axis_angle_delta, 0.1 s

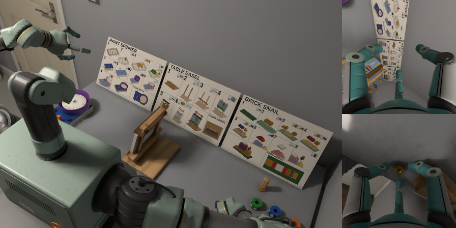R 283 -419 25, -1 0 -100, 4 -100 0, 46, tips 0 -31 147, 26 16 147, -27 16 147. L 508 359 502, 81 -14 -58, 56 51 66, 82, tips 0 49 147, 42 -24 147, -42 -24 147. Camera -224 -400 1129, 65 29 -70, 46 -88 7

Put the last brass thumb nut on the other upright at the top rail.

right position: -0.1 0.0 -1.1; rotation: -0.34 -0.94 0.01 0.6; gripper: 4.6; thumb: 0.0 0.0 0.0; index: 0.0 0.0 0.0; middle: 0.0 0.0 0.0
left position: -0.1 0.0 0.0; rotation: -0.73 -0.68 -0.12 0.1; gripper: 8.2; thumb: 0.0 0.1 0.0; index: 0.0 0.0 0.0; middle: 0.0 0.0 0.0
